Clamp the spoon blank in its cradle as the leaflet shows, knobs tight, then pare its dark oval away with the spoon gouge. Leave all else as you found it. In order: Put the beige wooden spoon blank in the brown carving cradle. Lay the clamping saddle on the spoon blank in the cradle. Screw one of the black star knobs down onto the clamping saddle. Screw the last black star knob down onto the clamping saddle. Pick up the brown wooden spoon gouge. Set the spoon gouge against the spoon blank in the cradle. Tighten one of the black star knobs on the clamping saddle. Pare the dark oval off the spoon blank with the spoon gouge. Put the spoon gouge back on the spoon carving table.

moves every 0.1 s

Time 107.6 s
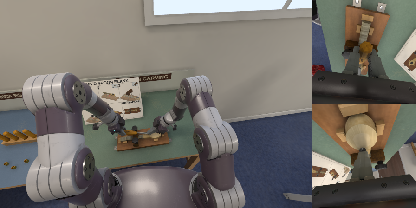C550 R488680340434574491515501401000e531573324 L451666334521598505485499599023e444550296 E500550

hold
R522507503 L524501503
R541507506 L544500506
R534507505 L538501504
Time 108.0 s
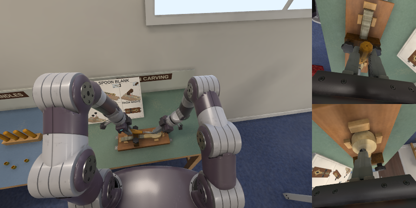C550 R499680342434574491515501401000e538573325 L462666335519598505485498599023e450549297 E500550

R512505501 L516501502
R481499497 L484500499499501498500
R459495495 L463499497
R466499496 L469500497
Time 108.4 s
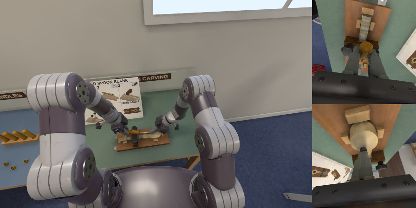C550 R489679341434575490515500401000e533572323 L453666334521598504486499599023e446550296 E500550

R491506498 L491501498
R522508502 L521500502
R540509505 L540500505
R533508505 L534501505
